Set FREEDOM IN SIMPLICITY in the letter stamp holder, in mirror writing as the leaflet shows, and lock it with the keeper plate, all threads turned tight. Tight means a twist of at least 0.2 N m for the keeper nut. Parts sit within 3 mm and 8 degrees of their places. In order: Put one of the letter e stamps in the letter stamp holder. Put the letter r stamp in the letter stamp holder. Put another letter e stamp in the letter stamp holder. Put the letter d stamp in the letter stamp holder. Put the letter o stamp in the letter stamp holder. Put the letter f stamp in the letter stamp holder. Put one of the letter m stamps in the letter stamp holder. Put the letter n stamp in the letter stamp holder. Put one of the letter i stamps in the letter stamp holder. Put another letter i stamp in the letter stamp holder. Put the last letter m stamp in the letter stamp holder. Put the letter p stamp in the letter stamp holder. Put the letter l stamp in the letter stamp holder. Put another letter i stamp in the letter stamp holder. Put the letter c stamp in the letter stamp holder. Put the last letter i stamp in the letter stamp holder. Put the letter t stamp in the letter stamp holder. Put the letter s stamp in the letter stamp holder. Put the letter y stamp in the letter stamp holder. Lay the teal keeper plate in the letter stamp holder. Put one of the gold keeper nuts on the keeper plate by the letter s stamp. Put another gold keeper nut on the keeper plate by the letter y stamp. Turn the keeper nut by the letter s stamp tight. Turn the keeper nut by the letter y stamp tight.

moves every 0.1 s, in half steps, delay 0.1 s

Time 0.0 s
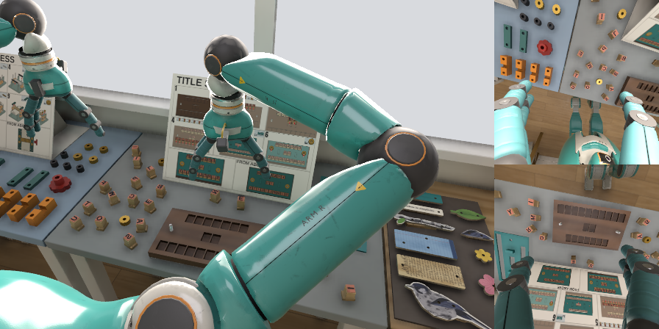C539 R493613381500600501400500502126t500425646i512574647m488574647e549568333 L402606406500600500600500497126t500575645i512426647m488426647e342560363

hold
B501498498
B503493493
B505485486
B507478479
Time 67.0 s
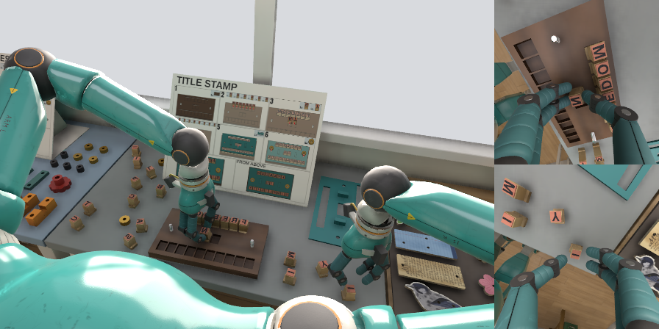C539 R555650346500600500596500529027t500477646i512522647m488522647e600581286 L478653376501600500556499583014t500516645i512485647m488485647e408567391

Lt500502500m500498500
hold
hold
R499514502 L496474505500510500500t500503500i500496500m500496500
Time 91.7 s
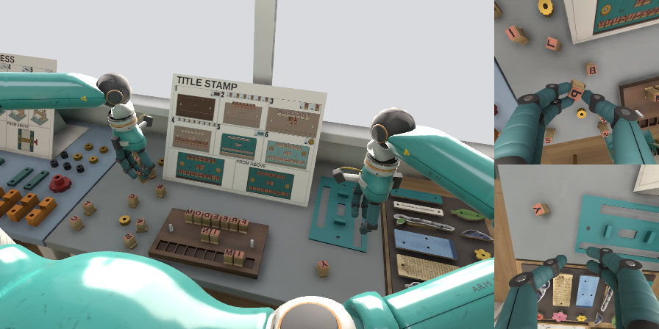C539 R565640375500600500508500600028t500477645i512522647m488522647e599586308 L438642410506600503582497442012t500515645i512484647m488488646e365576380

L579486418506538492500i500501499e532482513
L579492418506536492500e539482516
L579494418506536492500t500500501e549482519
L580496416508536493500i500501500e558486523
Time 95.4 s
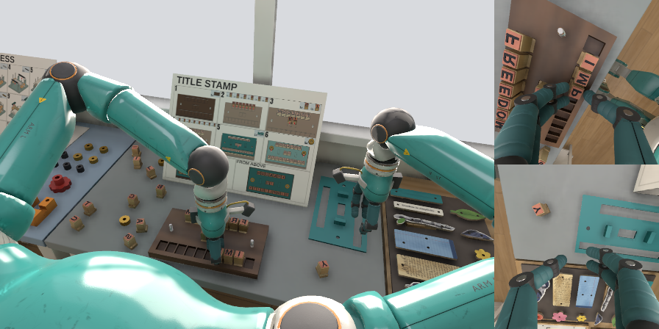C539 R565640375500600500509500600028t500477645i512522647m488522647e599585308 L486653361501600499513499401020t500519645i512481647m488482646e419573392

L459458562
L440478589500498500500
L429488601503494499500
L428492601504494497500e405504490
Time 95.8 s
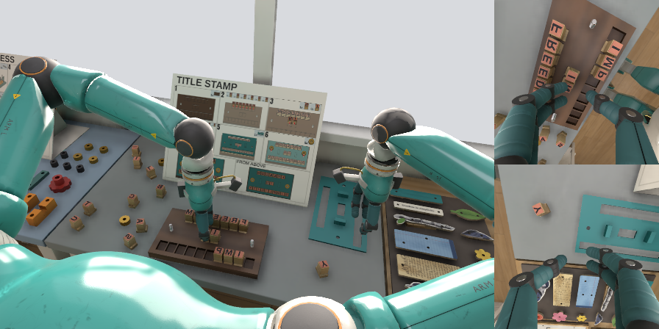C539 R565640375500600500509500600028t500477645i512522647m488522647e599585308 L476645376502600499514499401027t500523645i512478647m488478646e400573392

L426494600504494497500
L426494600505492498500
L427496598505492498500
L426498600506490496500
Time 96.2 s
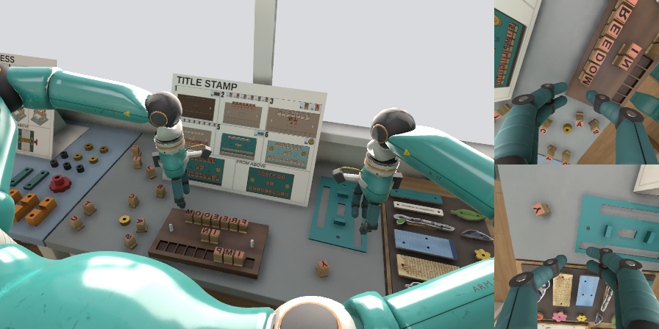C539 R565640375500600500509500600028t500477645i512522647m488522647e599585308 L460643399504600502520501402027t500523645i512478647m488478646e381575389

L425500597505488494500e441512479
L423502596508488493500e447508477
L427508596509484491500
L434516592510480489500
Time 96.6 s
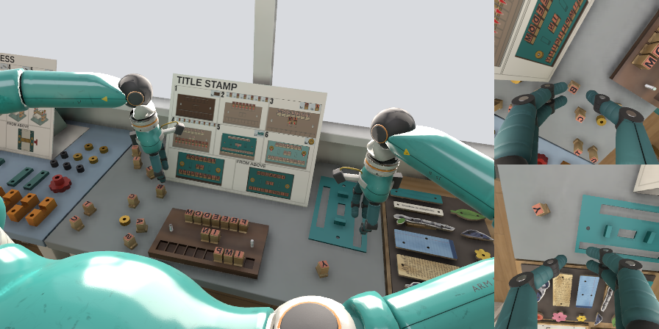C539 R565640375500600500508500600028t500477645i512522647m488522647e599585308 L444643420509599507528504404027t500523645i512478647m488478646e369578384

L451528579510480489500
L471534557509482491500
L487524532507490495500
L497508510504496497500
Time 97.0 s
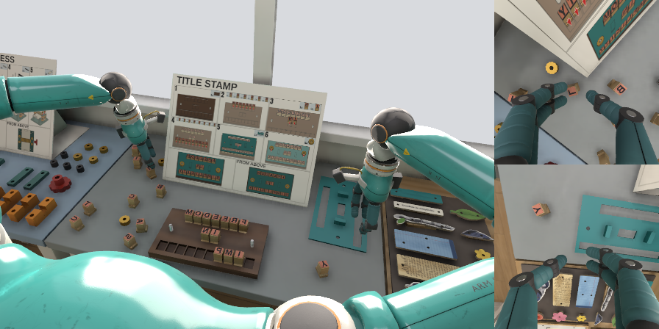C539 R565640375500600500509500600028t500477645i512522647m488522647e599585308 L435649435515598514541507409027t500523645i512478647m488478646e366582383

hold
hold
L501512498
L503522499
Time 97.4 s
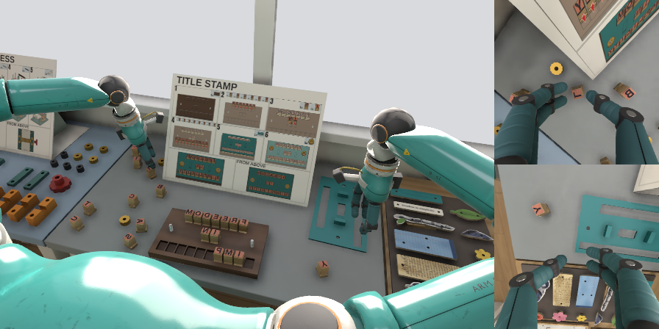C539 R565640375500600500508500600028t500477645i512522647m488522647e599585308 L435650436516597516543508410027t500523645i512478647m488478646e365583383

L503528499
L502526501i500501500
L500522500t500496499i500504499m500503499
L500516500t500499500i500501500m500501500
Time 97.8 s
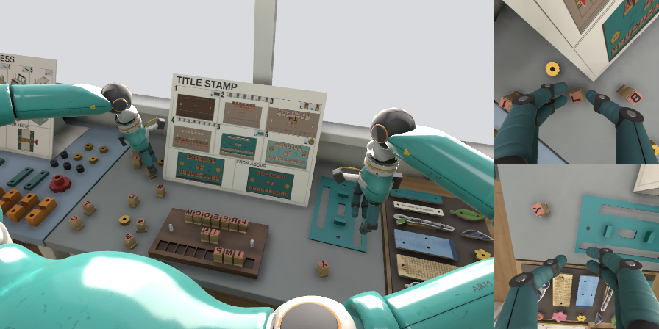C539 R565640375500600500508500600028t500477645i512522647m488522647e599585308 L435656436516597516543507410027t500523645i512479647m488478646e366585384

L500508500t500495499i500504499m500503499
Lt500500501i500499500m500500501
Lt500497501i500504500m500503501
Lt500497501m500504501
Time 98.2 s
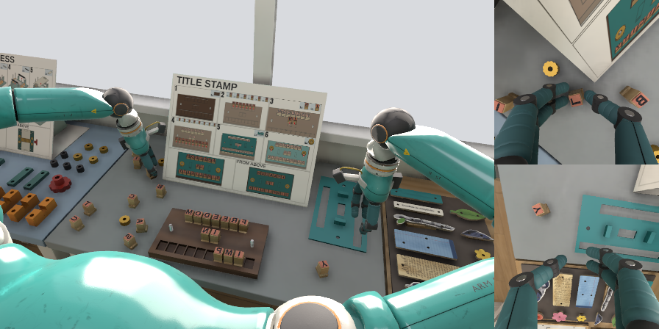C539 R565640375500600500508500600028t500477645i512522647m488522647e599585308 L435657436516597516543507410022t500520645i512481646m488480647e366585384

L500502500t500499500i500501500m500502500
Lt500492497i500505498m500506498
Lt500499500i500501500m500501500
Lt500493498i500505499m500505499
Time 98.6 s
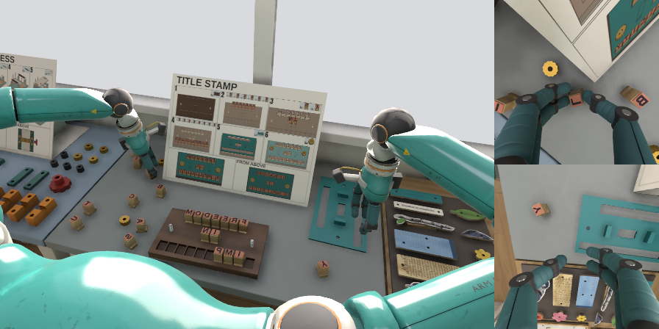C539 R565640375500600500508500600028t500477645i512522647m488522647e599585308 L435657436516597516543507410013t500515645i512485646m488484646e366586384

Lt500490496i500507498m500509497
Lt500489495i500508497m500510496
Lt500493497i500504498m500508497
L500494500t500498500i500499501m500506498
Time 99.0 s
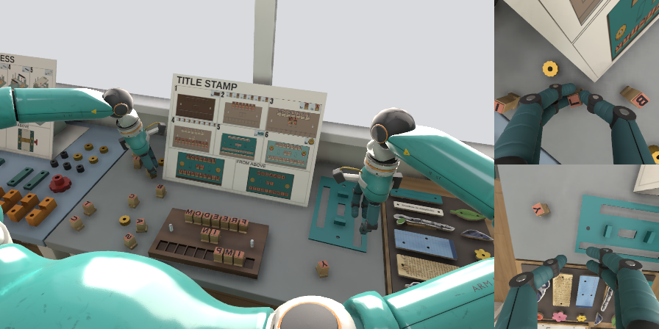C539 R565640375500600500508500600028t500477645i512522647m488522647e599585308 L435657436516597516543507410007t500512644i512492644m488484647e366586384

L502468496498490499500t500500501i500496502m500505499
L504442491496478498500t500500501e500468491
L512442475494460495500i500497501m500504499
L523456456492444494500t500499500i500497501m500503499
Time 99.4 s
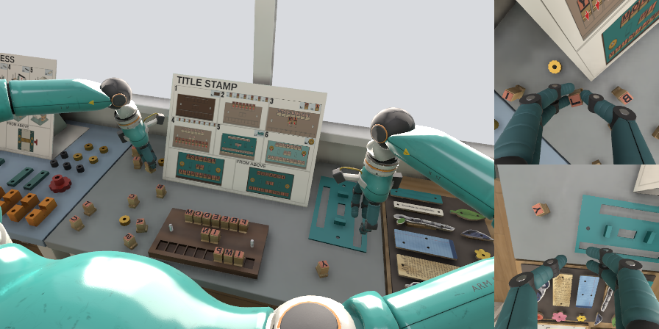C539 R565640375500600500508500600028t500477645i512522647m488522647e599585308 L436648434516598516558504418011t500514645i512488645m488484647e366581383

L532470442492436494500
L539476432490434493500t500500499m500502499
L542480425491434491500
L547484420493434492500i500499500e521476503
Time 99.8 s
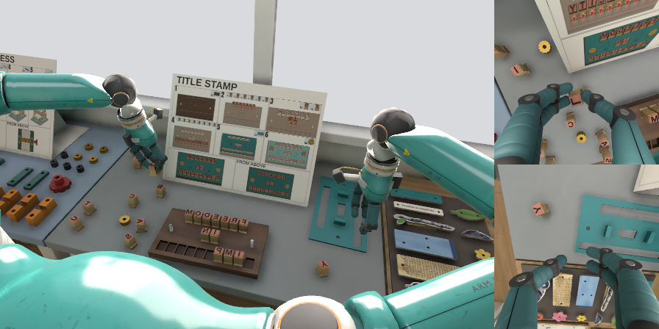C539 R565640375500600500509500600028t500477645i512522647m488522647e599585308 L444642419513598516589496455012t500515645i512486646m488485646e367577382

L551488416493434492500t500499500m500501500e531474508
L556492411491432491500t500498500m500502500e540474513
L558494406493432492500t500496499i500502500m500503499e552474516
L560496402493434492500e566470516
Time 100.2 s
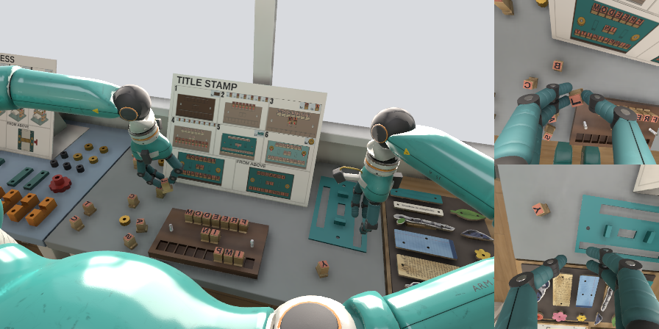C539 R565640375500600500509500600028t500477645i512522647m488522647e599585308 L454640402510598517599490498013t500515645i512486646m488484647e373572384

L563498401493434492500t500498499i500501500
L564500402493434492500t500499500
L564504402494432490500i500499500m500502499
L564508404495432491500
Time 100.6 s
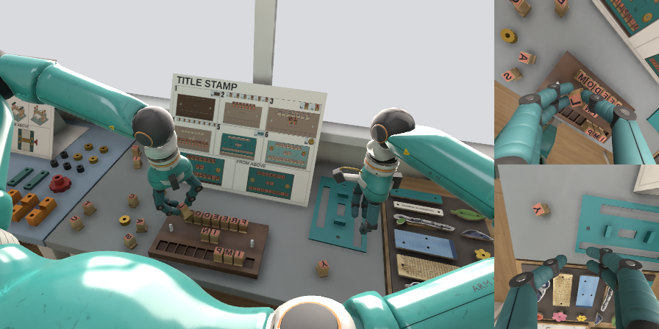C539 R565640375501600500508500600028t500477645i512522647m488522647e599585308 L467640380507598517588486546011t500515645i512487646m488485647e390566388

L559514413495434491500t500499500m500502500e606472495
L549522430495436491500e593480491
L529534458496456494500m500502500e563502499
L510544485497478496500i500499500e535518506
